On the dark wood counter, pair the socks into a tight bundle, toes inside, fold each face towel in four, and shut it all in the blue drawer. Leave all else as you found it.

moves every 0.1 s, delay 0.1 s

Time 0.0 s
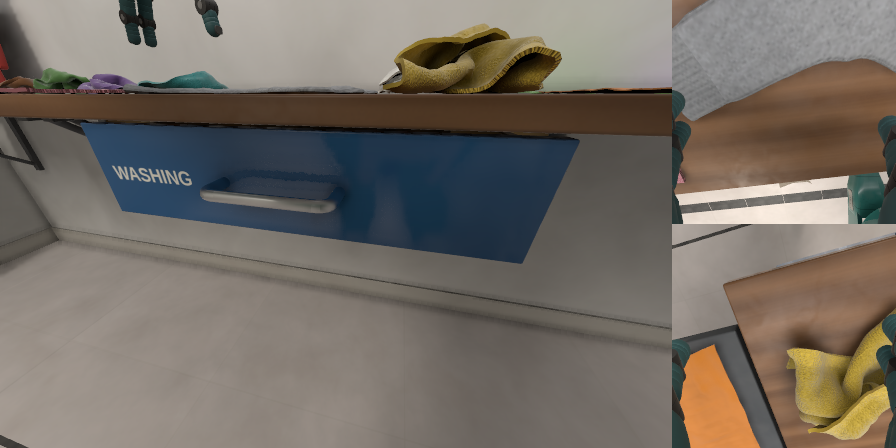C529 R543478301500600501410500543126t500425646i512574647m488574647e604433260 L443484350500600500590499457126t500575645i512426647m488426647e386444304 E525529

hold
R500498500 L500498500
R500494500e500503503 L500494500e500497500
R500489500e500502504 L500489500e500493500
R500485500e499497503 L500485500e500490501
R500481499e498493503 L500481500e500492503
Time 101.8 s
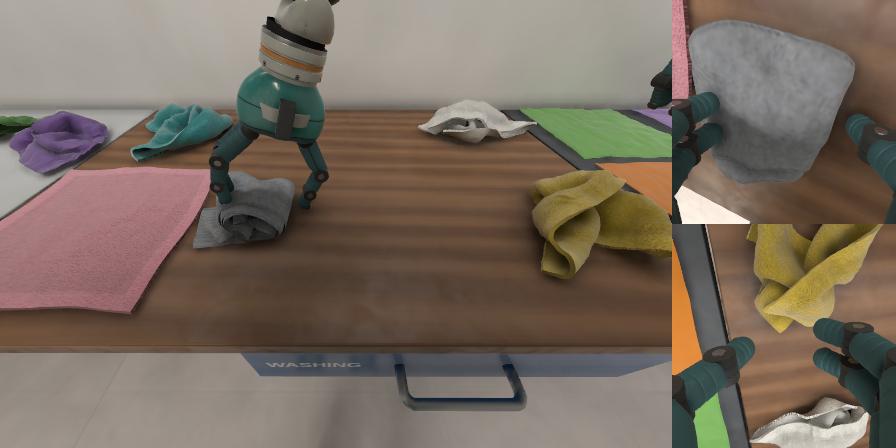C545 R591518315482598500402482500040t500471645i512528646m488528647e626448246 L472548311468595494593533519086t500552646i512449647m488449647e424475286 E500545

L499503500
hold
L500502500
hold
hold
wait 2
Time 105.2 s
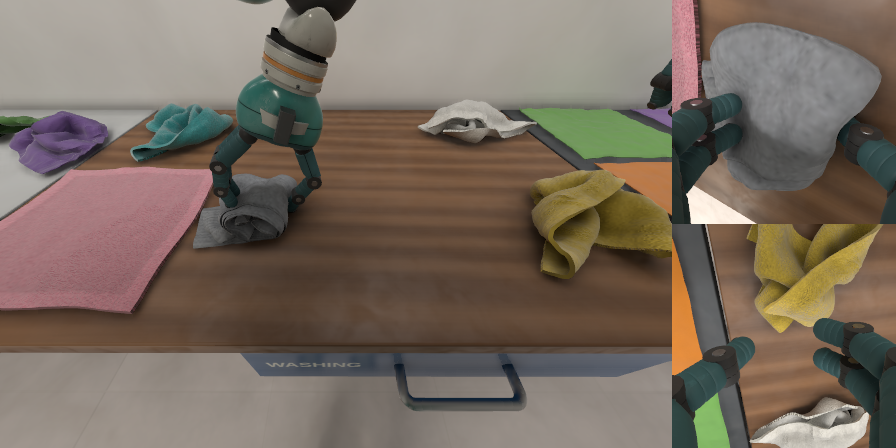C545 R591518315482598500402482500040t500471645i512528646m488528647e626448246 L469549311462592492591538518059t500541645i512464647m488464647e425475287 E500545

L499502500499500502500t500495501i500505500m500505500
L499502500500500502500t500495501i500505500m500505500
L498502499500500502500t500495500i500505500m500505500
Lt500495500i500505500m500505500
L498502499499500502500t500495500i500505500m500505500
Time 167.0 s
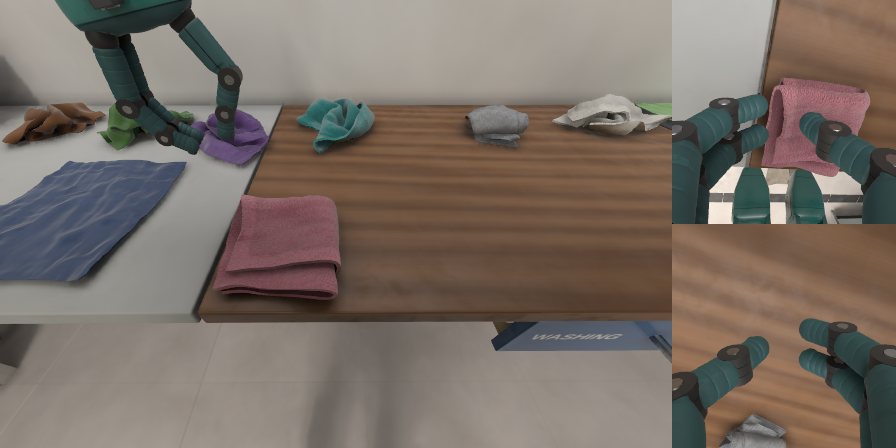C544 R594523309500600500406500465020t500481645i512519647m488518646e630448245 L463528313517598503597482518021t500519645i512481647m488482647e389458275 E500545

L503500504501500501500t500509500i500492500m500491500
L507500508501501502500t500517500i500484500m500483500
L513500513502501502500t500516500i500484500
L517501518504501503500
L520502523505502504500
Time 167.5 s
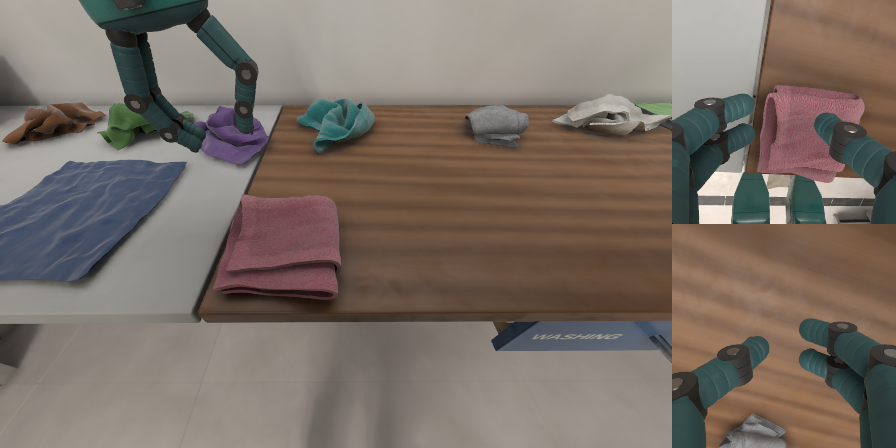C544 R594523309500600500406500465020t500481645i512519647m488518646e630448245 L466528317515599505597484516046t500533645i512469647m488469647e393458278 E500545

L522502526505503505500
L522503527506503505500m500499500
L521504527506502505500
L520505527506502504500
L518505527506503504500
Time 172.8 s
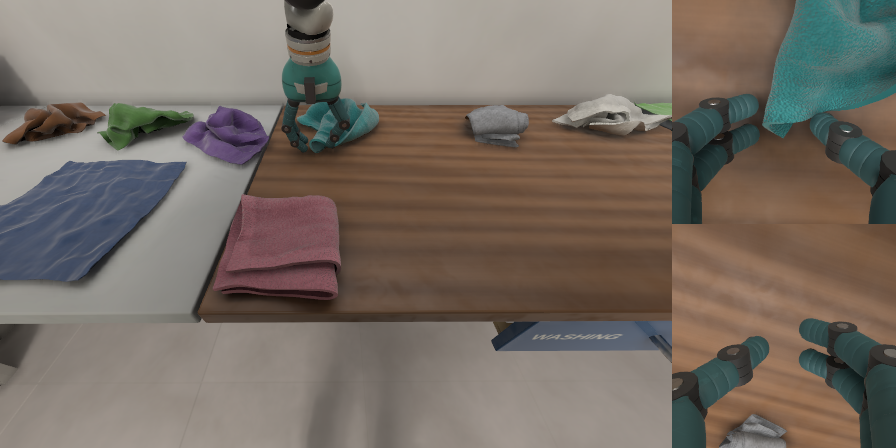C544 R594523309500600500406500465020t500481645i512519647m488518646e630448245 L489553360500597524600500500031t500525645i512476647m488477647e443476291 E500545

Lt500495500i500506500m500506500
Lt500495500i500506500m500506500
Lt500495500i500506500m500506500
Lt500495500i500506499m500506499
Lt500495500i500506499m500506499
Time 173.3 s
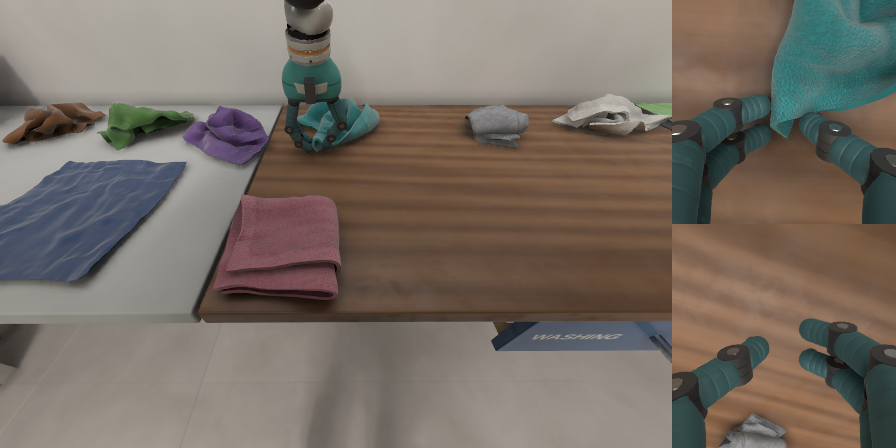C544 R594523309500600500406500465020t500481645i512519647m488518646e630448245 L489553360500597524600500500016t500518645i512485647m488485647e443476291 E500545

Lt500495500i500506500m500506500
Lt500495500i500505500
Lt500495500i500505500m500504500
Lt500495500i500506500m500505500
Lt500495500m500505500
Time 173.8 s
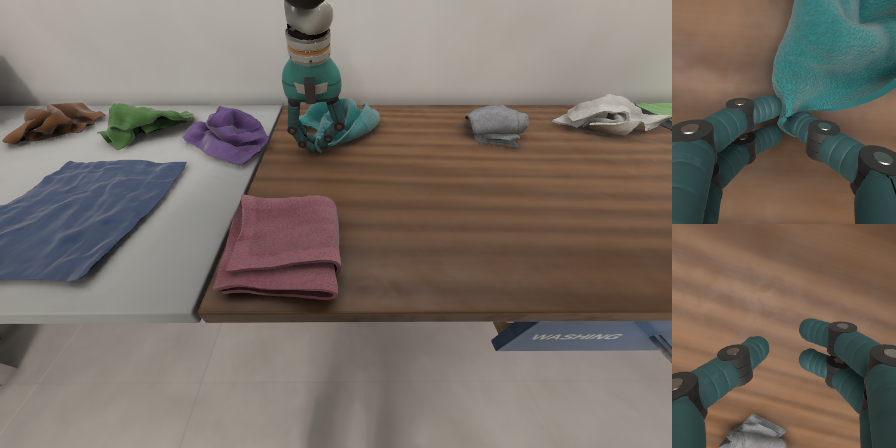C544 R594523309500600500406500465020t500481645i512519647m488518646e630448245 L489553360500597524600500500003t500512646i512491647m488491647e443476291 E500545

Lt500495500i500506500m500505500
Lt500494500i500507500m500506500
Lt500493499i500507499
Lt500495498i500505498m500503499
Lt500492497i500508497m500506498
Lm500506497
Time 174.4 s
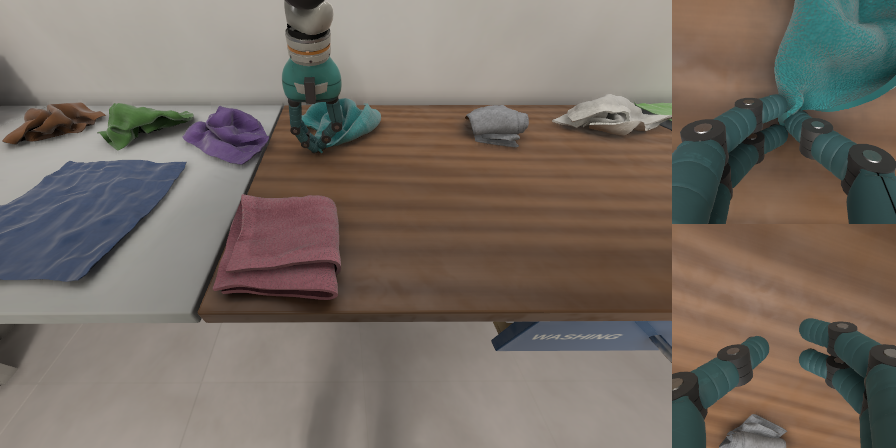C544 R594523309500600500406500465020t500481645i512519647m488518646e630448245 L489553360500597524600500500000t500509647i512494649m488497648e443476291 E500545

Li500508497
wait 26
R496499503501501501500t500491500i500508499m500509500 Lt500488495i500511495m500508497
R491499507502501501500t500490500i500509499m500510500 Lt500483492i500515493m500512494
R485498511504501501500 Lt500479489i500518491m500515492
R480498516505502502500 L500501501
R475498520507502502500 Lm500514493
R471498523508503502500
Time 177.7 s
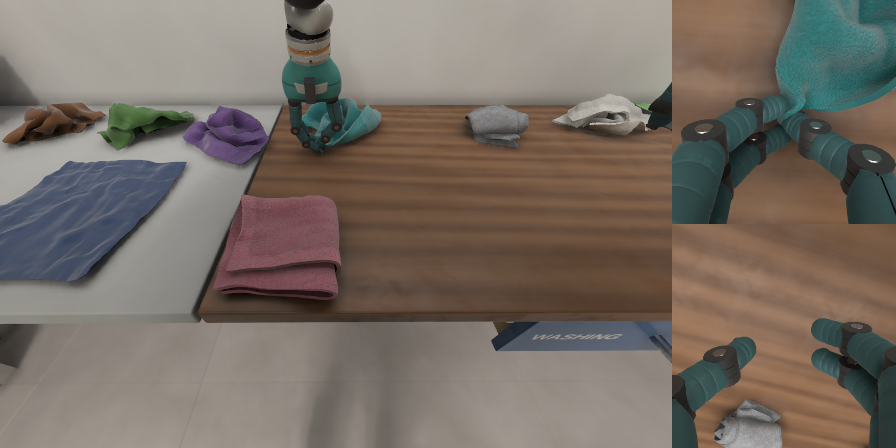C544 R587522314498600506405500467038t500472645i512527646m488527646e629449249 L489553360500597524600500500000t500507646i512495648m488501645e443476291 E500545

R470497524508503503500
R470498525508503503500
R470498525509503503500
R470499525509503503500
R471499525509503503500e486504519
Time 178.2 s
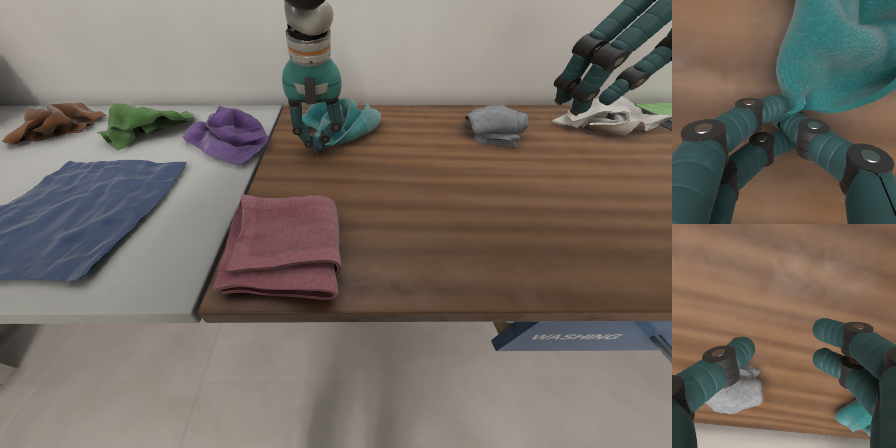C544 R571521327494598521404500473039t500471645i512527646m488528646e623453259 L489553360500597524600500500000t500506646i512495648m488505644e443476291 E500545

R472500526509503502500
R472500526509503502500
R472500526508503503500
R473500526508502503500
R473500526509502503500
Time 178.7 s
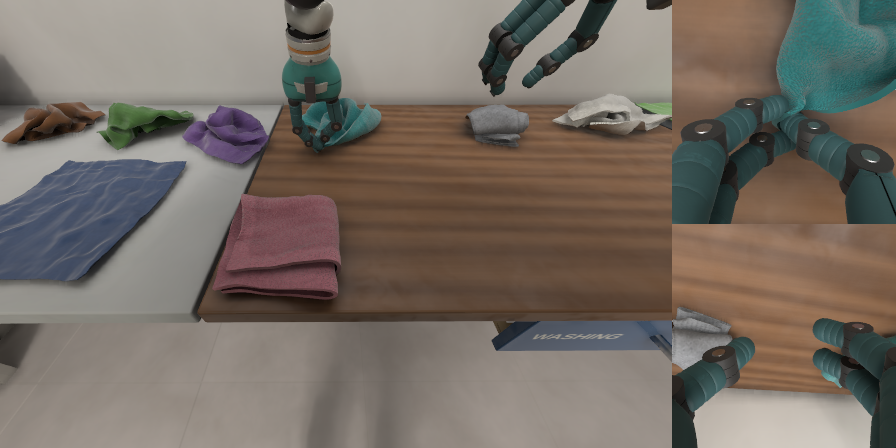C544 R556520341491593536402499478039t500471645i512527646m488528646e615456269 L489553360500597524600500500000t500506646i512495648m488505644e443476291 E500545

R474500526509503503500
R474501526508503502500
R474502526507503502500
R474504527507502503500
R475507528506502503500
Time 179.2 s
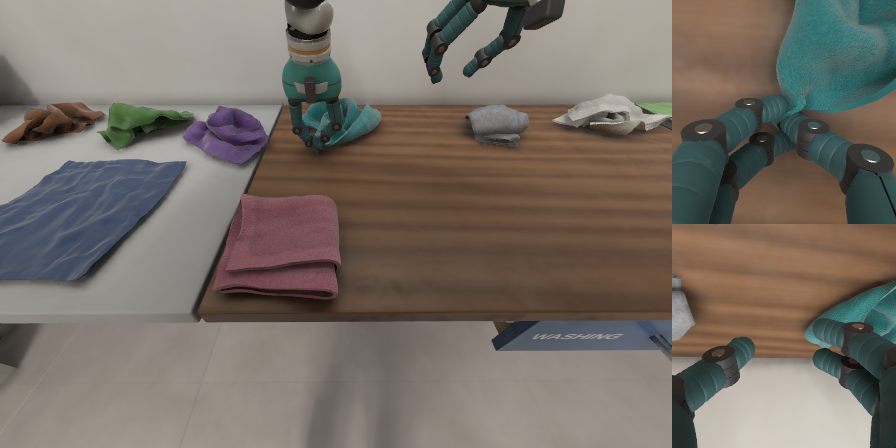C544 R541520356489586550401498483039t500471645i512527646m488528646e604461278 L489553360500597524600500500000t500506646i512495648m488505644e443476291 E500545

R476510528506502503500e474510514
R476512528506502503500
R476513527506502503500
R479515524505502502500 L500501499
R482513522505502502500
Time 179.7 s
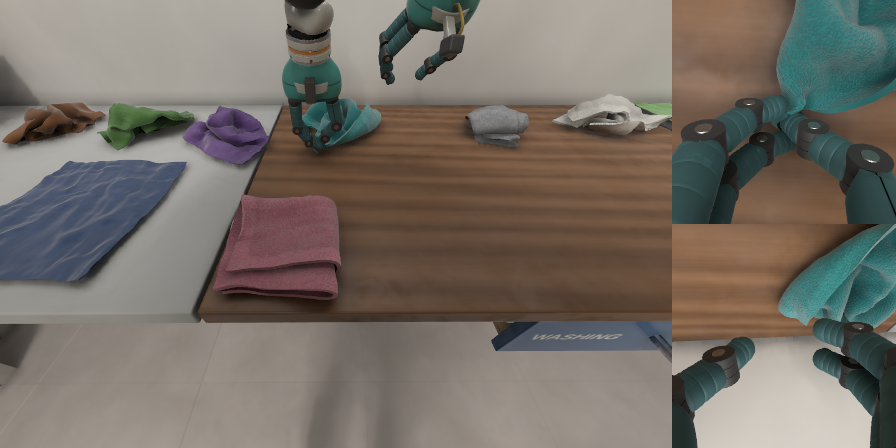C544 R526527373486579560401493486039t500471645i512527646m488528646e586470287 L489554360500597524600500500000t500506646i512495648m488505644e443476291 E500545

R486510519504501502500
R488508515503501501500
R491506511503501501500
R494505507
hold
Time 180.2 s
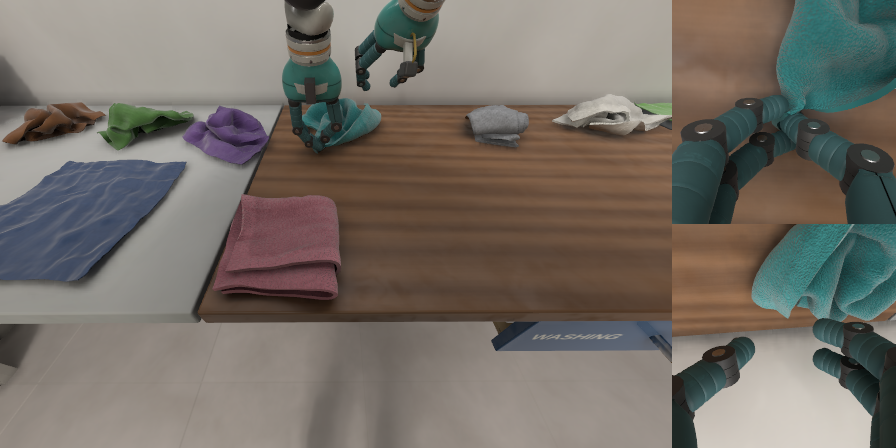C544 R519531382486575565401492488039t500471645i512527646m488528646e577474289 L489553360500597524600500500000t500506646i512495648m488505644e443476291 E500545

hold
R500500500
hold
Rt500499500i500502500m500501500
R500501501
R500502503
R500505505501501500500
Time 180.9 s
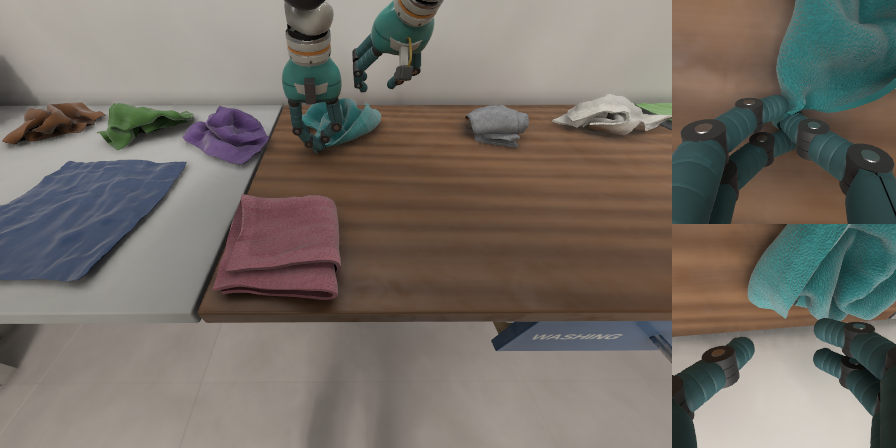C544 R519532382486575565401492488041t500471645i512529646m488528646e576475289 L489553360500597524600500500000t500506646i512495648m488505644e443476291 E500545

R499507507
R499509508500501500500
R499510509
R499511509500501500500
R499511509501502500500
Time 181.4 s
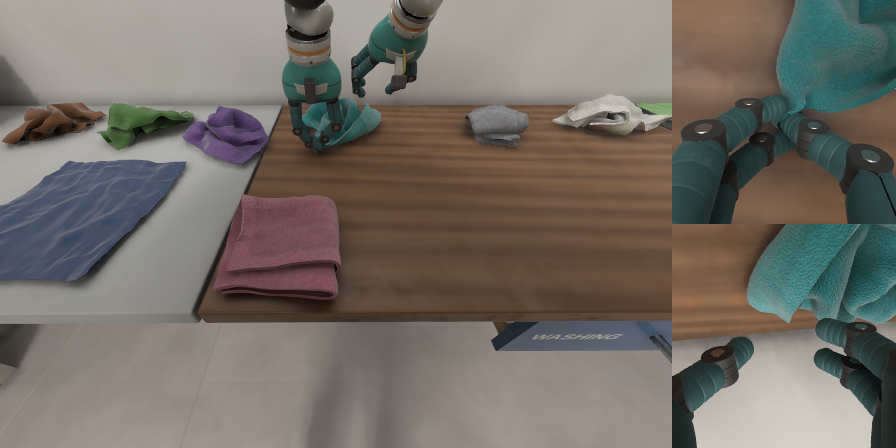C544 R519536386487574565401492489041t500470645i512529646m488529646e571477290 L489553360500597524600500500000t500506646i512495648m488505644e443476291 E500545

R499511509
R499512508500501500500
R499512507
R499513507
R499512506
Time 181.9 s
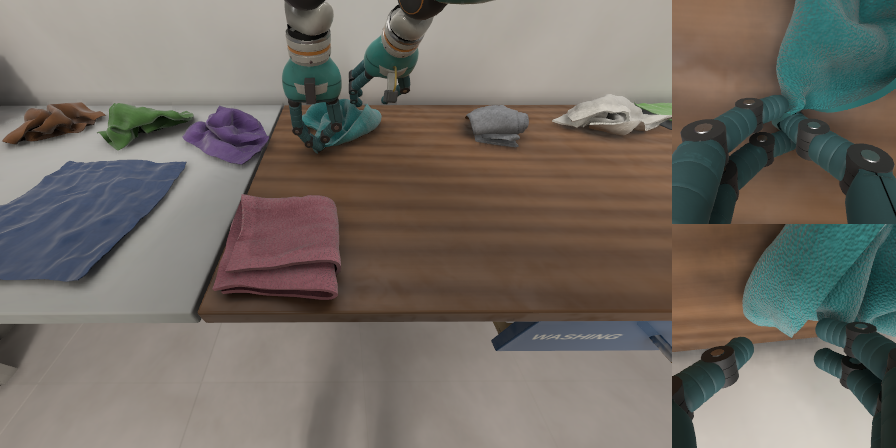C544 R518542391488574566401492492041t500470645i512529646m488529646e563481290 L489553360500597524600500500000t500506646i512495648m488505644e443476291 E500545

R499510505
R500508504
R500507503
R500505503
R500503502
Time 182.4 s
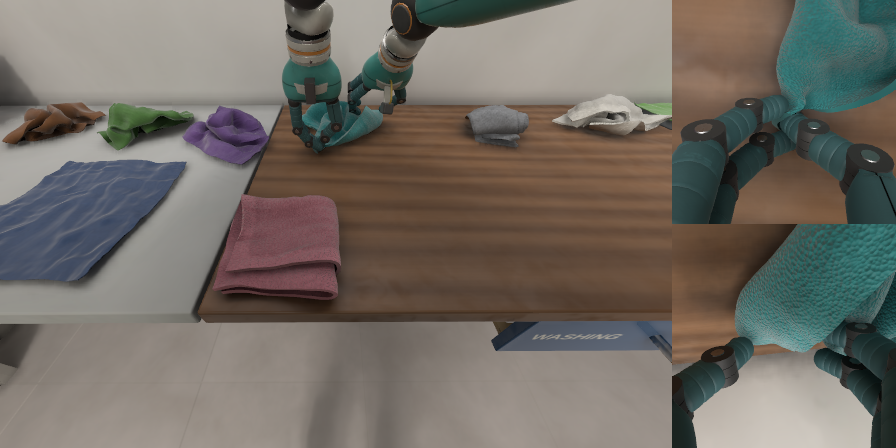C544 R518547393488574566401491491041t500470645i512529646m488529646e555484289 L489553360500597524600500500000t500506646i512495648m488505644e443476291 E500545

hold
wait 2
Rt500504500i500496500m500496500
hold
Rt500505500i500496500m500496500
Rt500504500i500496500m500496500
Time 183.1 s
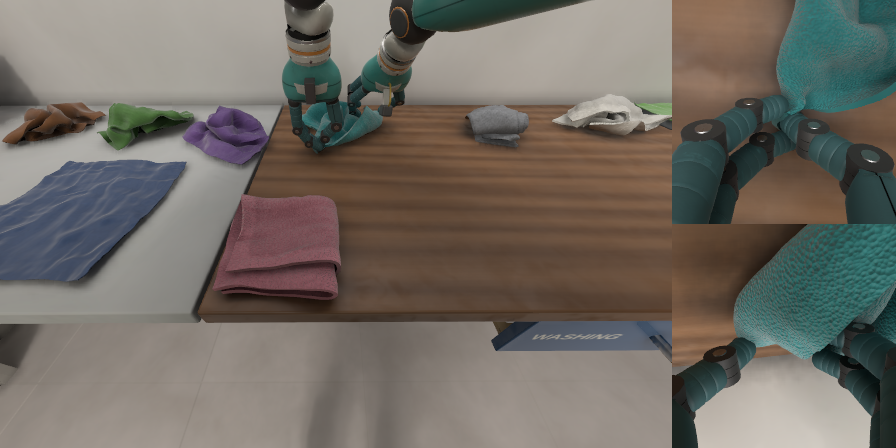C544 R518548394488574566401492491037t500473645i512527646m488526646e554485289 L489553360500597524600500500000t500506646i512495648m488505644e443476291 E500545

Rt500504500i500496500m500496500
Rt500504500i500496500m500496500
R500501500t500504500i500496500m500496500
Rt500504500i500496500m500496500
Rt500504500i500496500m500496500
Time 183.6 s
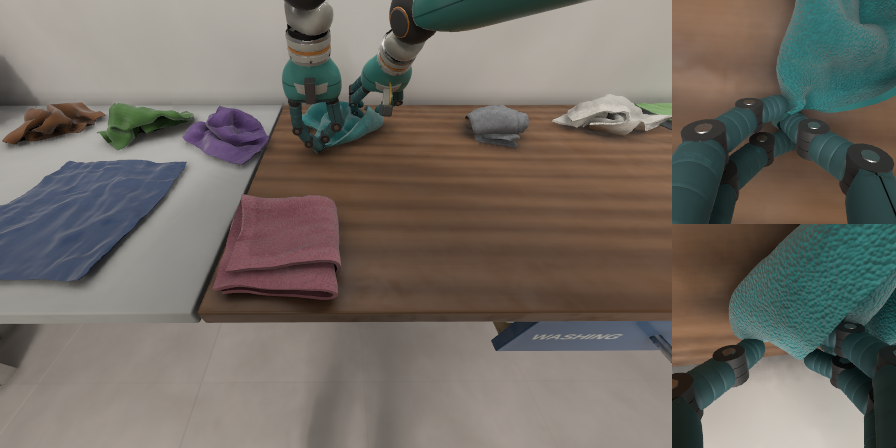C544 R518548394488574566401492491026t500479645i512522646m488521646e554485289 L489553360500597524600500500000t500506646i512495648m488505644e443476291 E500545

Rt500504500i500496500m500496500
Rt500504500i500496500m500496500
Rt500504500i500496500m500496500
Rt500504500i500496500m500496500
Rt500504500i500496500m500496500
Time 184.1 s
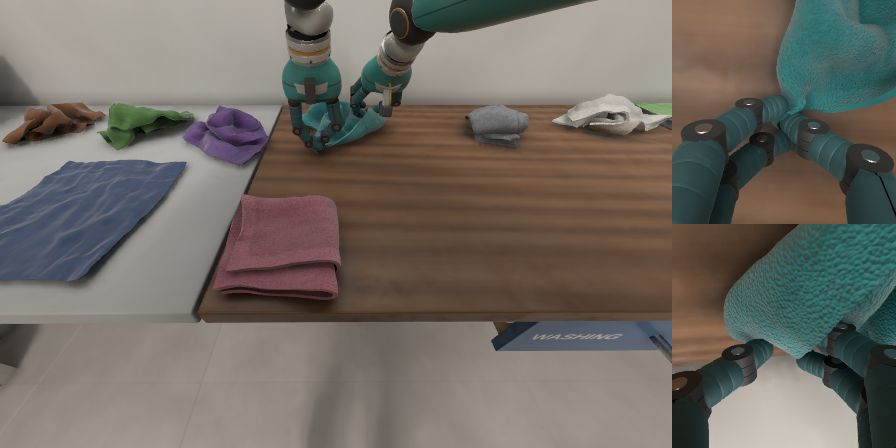C544 R518548394488574566401492491013t500485645i512516646m488515646e553485289 L489553360500597524600500500000t500506646i512495648m488505644e443476291 E500545

Rt500504500i500496500m500496500
Rt500504500i500496500m500496500
Rt500504500i500495500m500496500
Rt500504500i500495500m500496500
Rt500504500i500495500m500496500
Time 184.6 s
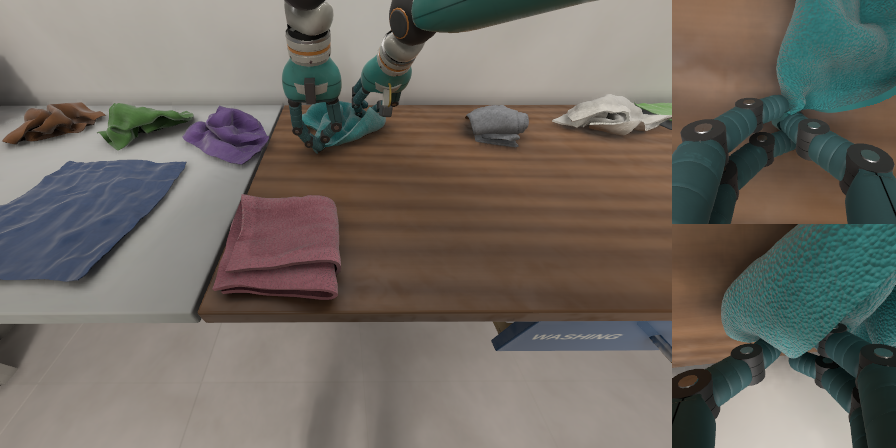C544 R518548394488574566401492491003t500490645i512511646m488510646e554485289 L489553360500597524600500500000t500506646i512495648m488505644e443476291 E500545

Rt500504500i500495500m500496500
Rt500504500i500495500m500496500
Rt500505500i500494499m500496500
Rt500506499i500493499m500496500
Ri500492499m500495500
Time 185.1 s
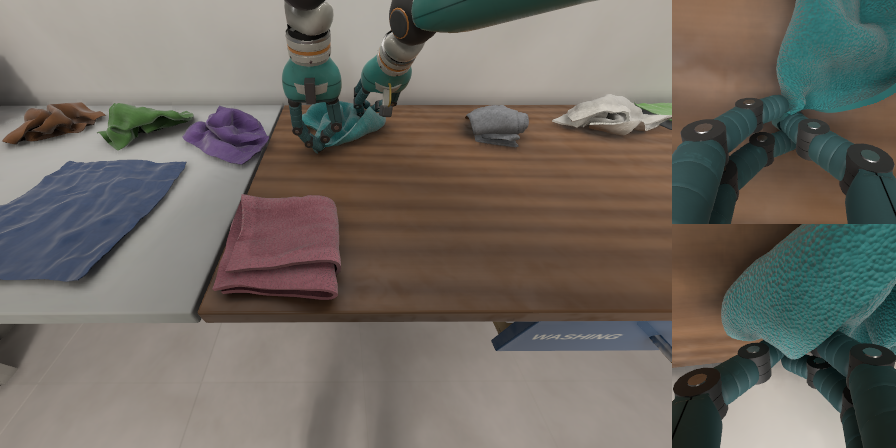C544 R518548394488574566401492491000t500494647i512508648m488505647e553485289 L489553360500597524600500500000t500506646i512495648m488505644e443476291 E500545

Rt500508496i500491496m500495498
Rt500515492i500486493m500490495
Rt500520489i500482491m500487493
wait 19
R501498500
R502497499
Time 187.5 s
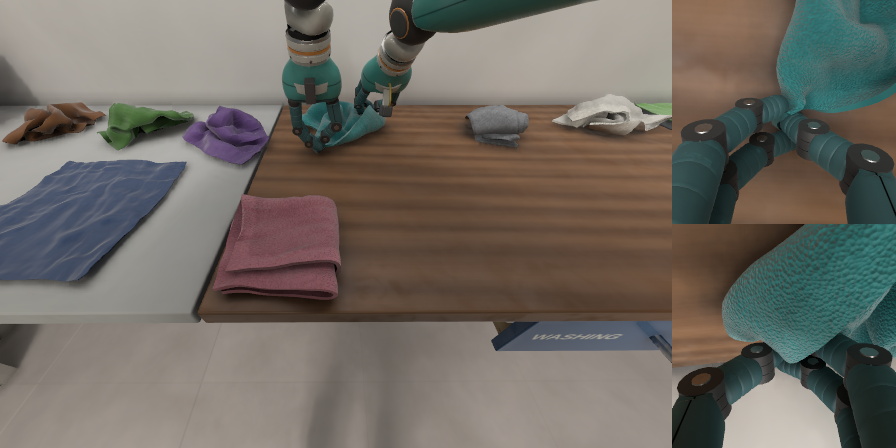C544 R518548394488574566401492491000t500496646i512507648m488501646e554485289 L489553360500597524600500500000t500506646i512495648m488505644e443476291 E500545

R502495498
R503493497
R505491497
R505490496
R505489495
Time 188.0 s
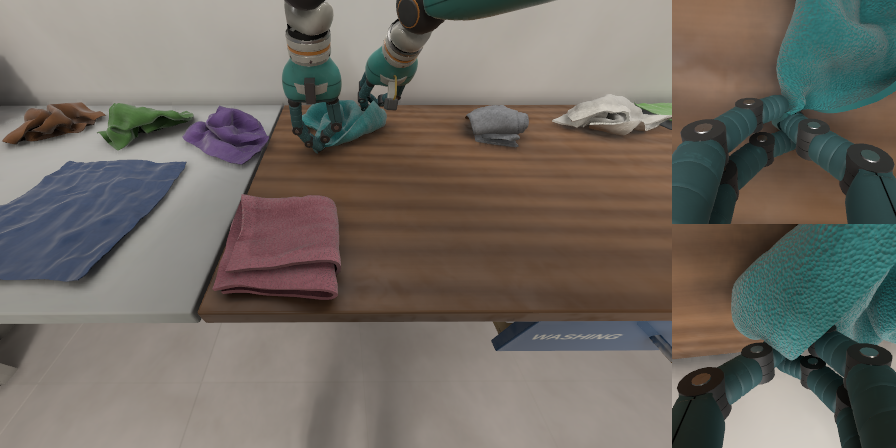C544 R520544392488574566401492492000t500496646i512507648m488501646e562483289 L489553360500597524600500500000t500506646i512495648m488505644e443476291 E500545

R506489496
R505490496
R504492496e510491501
R504493497e508492501
R503494498e506495500
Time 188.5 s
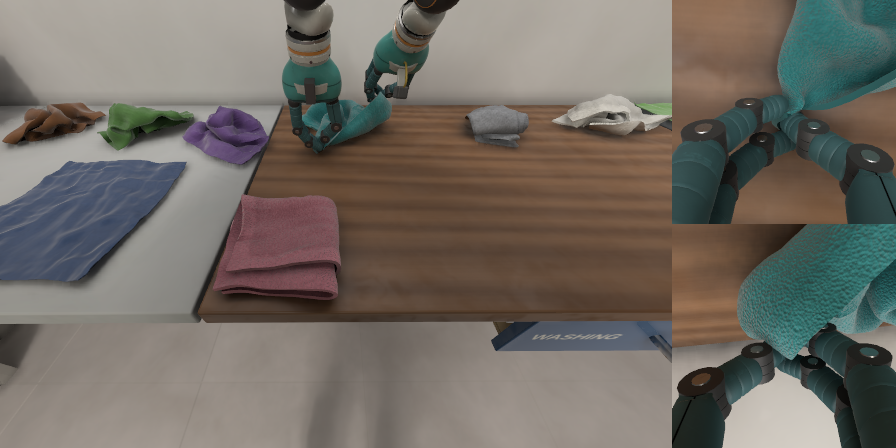C544 R522539390488574566401492492000t500496646i512507648m488501646e568480290 L489553360500597524600500500000t500506646i512495648m488505644e443476291 E500545

R502497498e504498500
R501497499e503498501
Re501499501
hold
R500499500500500499500
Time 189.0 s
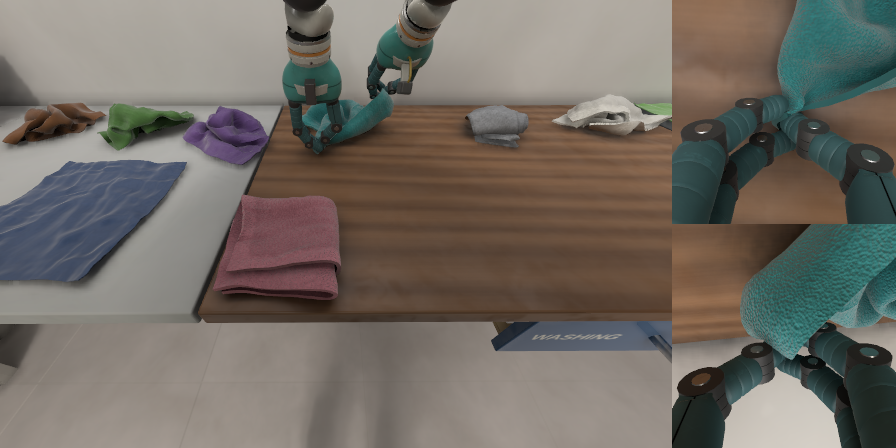C544 R523538389488574566401492492000t500496646i512507648m488501646e570478290 L489554360500597524600500500000t500506646i512495648m488505644e443476291 E500545

R500500500
R500500500 L500500500
R502498499500501501500 L501496500501501500500
R504494497500502502500 L501491500502502501500
R506490494499503503500 L501485500503504501500
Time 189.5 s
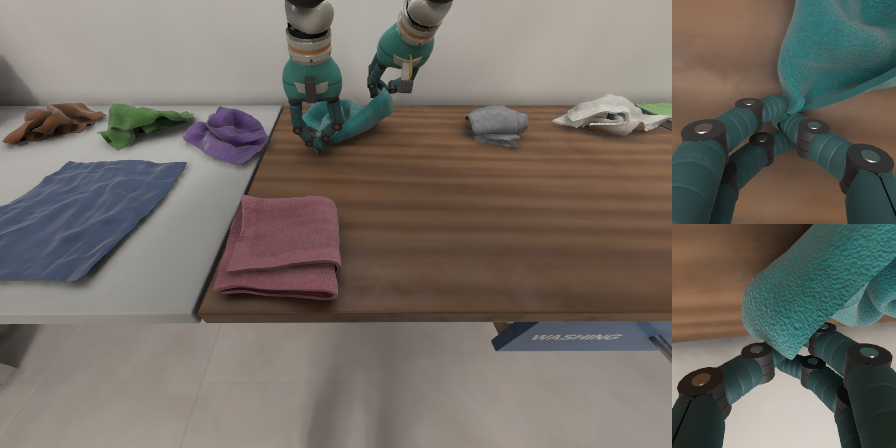C544 R524537389489574566401491493000t500496646i512507648m488501646e570478290 L489552360500597525600500499000t500506646i512495648m488505644e443476291 E500545

R508486492499504503500 L502481499503505502500
R510482490499506504500 L502475499504506502500
R511480489499507505500 L503472499505508502500
R513479488499507505500 L502471499506508503500
R513479487499507505500 L502472498506508503500
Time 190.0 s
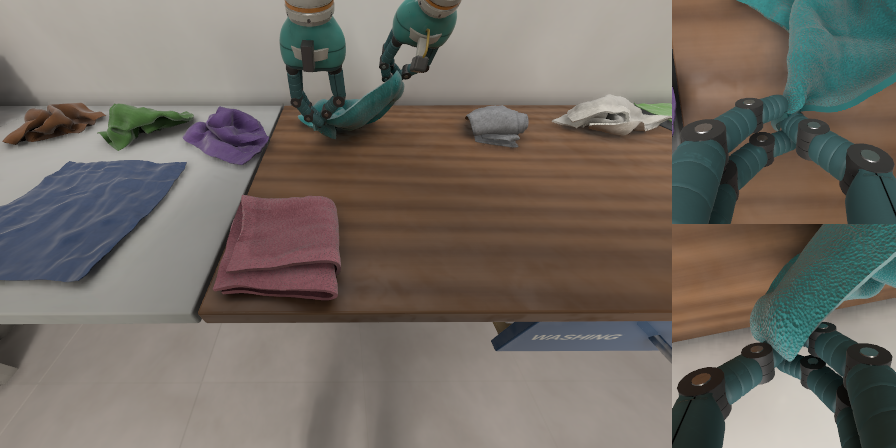C544 R530527383490574566402483504000t500496646i512507648m488501646e583472287 L490538360499594534599506486000t500506646i512495648m488505644e436466292 E500545

R513479486499508506500 L503472497506509504500
R513479486499509507500 L504472497506510505500
R514479486500510507500 L504473497506510505500
R514479485500510507500 L504473497507511506500
R514479485500510507500 L504474496507511506500
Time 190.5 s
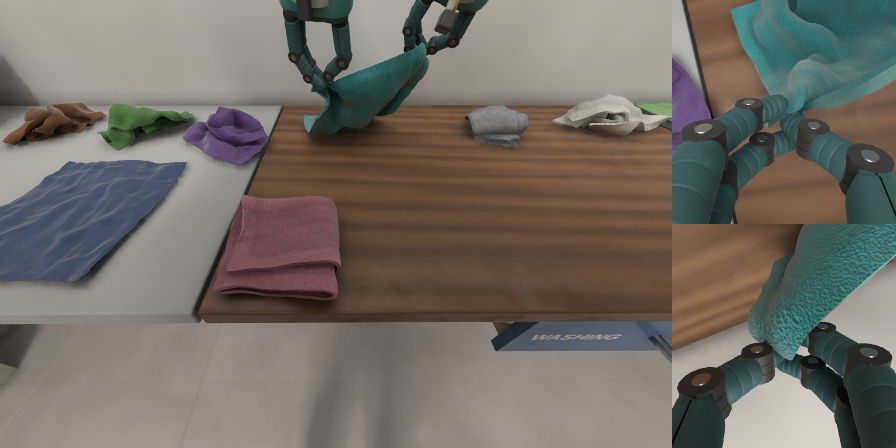C544 R536517376492574567406472519000t500496646i512507648m488501646e592469284 L492525359499590544595515471000t500506646i512495648m488504644e432458292 E500545

R514479484500511508500 L504474495507511506500
R513479484500511508500 L503475495506510506500
R513479484500510507500 L504475495506510506500
R512479483500509507500 L504474494506510506500t500483491
R510480482500509506500e515488490 L504474494506509506500e497479496
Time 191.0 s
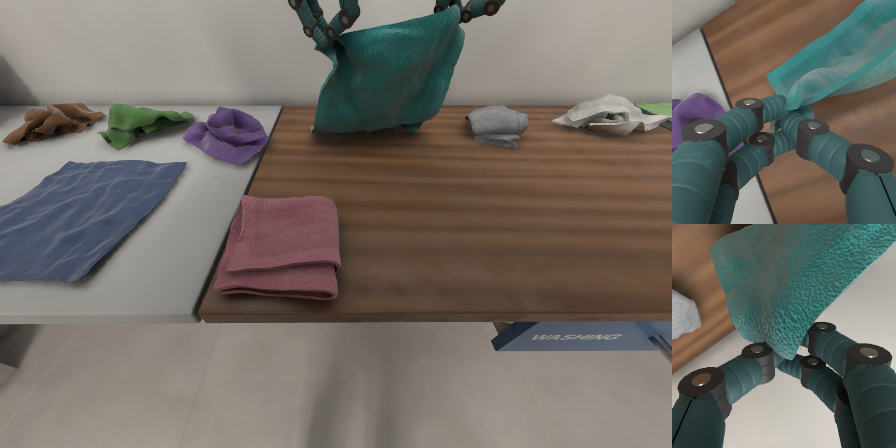C544 R544505368495572569416459536000t500496646i512507648m488501646e602465279 L494511356499583555585530456000t500506646i512495648m488504644e430449291 E500545

R508480482500508505500 L504474493506508505500
R508479482500507505500 L504474492506507505500
R508479481500507505500 L505474491506507506500
R507480480500507504500 L505474491506506506500
R506482481500506504500 L504477492505505505500
